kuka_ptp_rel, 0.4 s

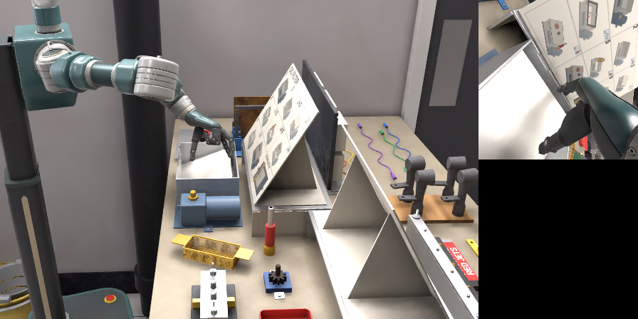R joints 102 53 -126 129 38 -97 91, 447 -271 110, -6 -51 -86, 95 -29 10, 96, tips 15 -12 123, 24 103 125, 6 106 125, -10 40 66, -22 39 60. Torso joints 785. Base. Camera 35 -1658 810, 30 84 -44, 94 -33 1

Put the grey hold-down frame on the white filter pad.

PTP_REL {A1 0.36, A2 0.23, A3 0.44, A4 0.19, A5 0.37, A6 -0.16, A7 -0.34}
SET_index({index_x 0.2, index_y 3.1, index_z -1.2})
SET_base({forward -0.3, left 0.0, turn_left -0.01})
